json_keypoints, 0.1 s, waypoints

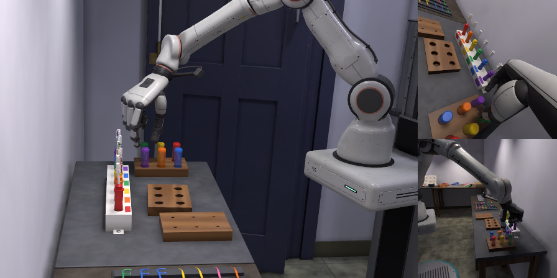R 585 -354 109, 0 1 -100, 92 39 1, 27, tips 22 33 177, 22 101 178, 9 61 106, -14 57 94, -31 55 84. Base. Camera 1148 1167 588, -43 -86 -28, -90 44 6
{"arm": {"points": [584.8, -355.2, 229.0, 563.5, -363.4, 108.9, 606.8, -345.1, 109.1], "thumb": [21.5, 32.7, 176.8], "index": [21.5, 100.7, 178.1], "middle": [9.2, 61.4, 105.5], "ring": [-13.9, 57.2, 93.8], "little": [-30.5, 55.4, 84.2]}, "base": [0.0, 0.0, 0.000]}

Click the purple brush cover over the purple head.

{"arm": {"points": [588.5, -355.7, 205.7, 570.3, -361.0, 85.7, 605.0, -346.0, 85.7], "thumb": [21.6, 39.9, 176.8], "index": [21.6, 93.7, 178.2], "middle": [9.2, 61.6, 105.3], "ring": [-13.9, 57.1, 93.9], "little": [-30.0, 55.5, 82.9]}, "base": [0.7, 0.6, 0.000]}
